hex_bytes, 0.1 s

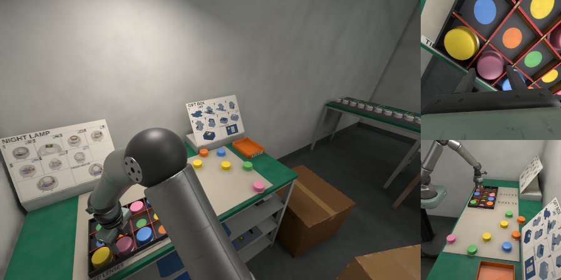R -325 645 346, 0 100 0, 24 0 97, 63. Base. Camera 708, 0 52 86, 100 0 0

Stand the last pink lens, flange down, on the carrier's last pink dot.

7878707B28008008006E6800800800
